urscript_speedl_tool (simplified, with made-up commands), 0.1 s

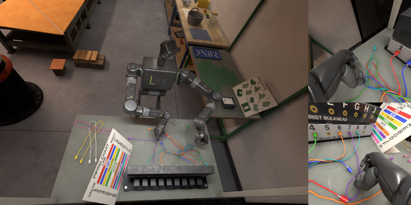R 234 1149 436, 25 93 -26, -71 0 -70, 14, tips 17 27 106, 18 68 108, 7 44 74, -10 40 66, -22 39 60. L 546 1093 383, -19 94 -30, -97 -12 22, 14, tips 17 -27 106, 17 -68 108, 6 -43 74, -10 -40 66, -22 -39 60. Base. Camera 2057, 12 81 57, 99 -15 0

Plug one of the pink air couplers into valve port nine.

right: speedl(in_tool([0.004, 0.002, -0.004, 0.00, 0.00, 0.00]), a=5)
right: rq_move(217)
right: set_thumb([0.000, 0.000, 0.000])
right: set_index([0.000, 0.000, 0.000])
right: set_middle([0.000, 0.000, 0.000])
right: set_ring([0.000, 0.000, 0.000])
right: set_little([0.000, 0.000, 0.000])
left: speedl(in_tool([0.000, 0.000, 0.000, 0.00, 0.00, 0.00]), a=5)
left: rq_move(218)
left: set_thumb([0.000, 0.000, 0.000])
left: set_index([0.000, 0.000, 0.000])
left: set_middle([0.000, 0.000, 0.000])
left: set_ring([0.000, 0.000, 0.000])
left: set_little([0.000, 0.000, 0.000])
set_base([0.000, 0.000, 0.00])
